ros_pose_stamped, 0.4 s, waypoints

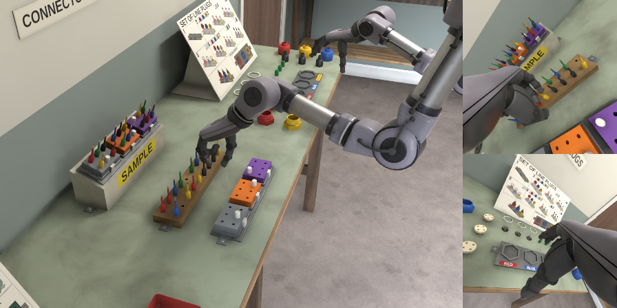R 514 -233 142, 23 0 -97, 97 -10 23, 96, tips 15 -12 123, 26 105 124, 5 106 125, -16 106 122, -40 102 103. L 517 390 94, -5 13 -99, -97 -24 2, 28, tips 15 -30 124, 24 -81 125, 5 -64 126, -11 -40 66, -27 -37 60. Base. Camera -78 1185 786, 47 -68 -56, -82 -57 0
right_pose: {position: {x: 0.5135, y: -0.2327, z: 0.1417}, orientation: {x: 0.735, y: 0.668, z: 0.086, w: 0.077}}
right_gripper: {position: 0.0960}
right_thumb: {thumb_x: 0.0150, thumb_y: -0.0121, thumb_z: 0.1231}
right_index: {index_x: 0.0259, index_y: 0.1054, index_z: 0.1244}
right_middle: {middle_x: 0.0050, middle_y: 0.1063, middle_z: 0.1253}
right_ring: {ring_x: -0.0161, ring_y: 0.1062, ring_z: 0.1217}
right_little: {little_x: -0.0397, little_y: 0.1020, little_z: 0.1032}
left_pose: {position: {x: 0.5168, y: 0.3900, z: 0.0935}, orientation: {x: -0.784, y: 0.617, z: 0.061, w: 0.036}}
left_gripper: {position: 0.0277}
left_thumb: {thumb_x: 0.0152, thumb_y: -0.0298, thumb_z: 0.1242}
left_index: {index_x: 0.0236, index_y: -0.0808, index_z: 0.1250}
left_middle: {middle_x: 0.0050, middle_y: -0.0642, middle_z: 0.1255}
left_ring: {ring_x: -0.0113, ring_y: -0.0401, ring_z: 0.0664}
left_little: {little_x: -0.0270, little_y: -0.0373, little_z: 0.0596}
base: {forward: 0.0000, left: 0.0000, turn_left: 0.000}

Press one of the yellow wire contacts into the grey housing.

right_pose: {position: {x: 0.5138, y: -0.2328, z: 0.1421}, orientation: {x: 0.735, y: 0.668, z: 0.086, w: 0.074}}
left_pose: {position: {x: 0.5525, y: 0.4086, z: 0.0885}, orientation: {x: -0.820, y: 0.564, z: 0.083, w: 0.057}}
left_gripper: {position: 0.0231}
left_thumb: {thumb_x: 0.0152, thumb_y: -0.0316, thumb_z: 0.1239}
left_index: {index_x: 0.0229, index_y: -0.0745, index_z: 0.1250}
left_middle: {middle_x: 0.0050, middle_y: -0.0625, middle_z: 0.1255}
left_ring: {ring_x: -0.0115, ring_y: -0.0400, ring_z: 0.0658}
left_little: {little_x: -0.0274, little_y: -0.0380, little_z: 0.0592}
base: {forward: 0.0000, left: -0.0001, turn_left: 0.000}
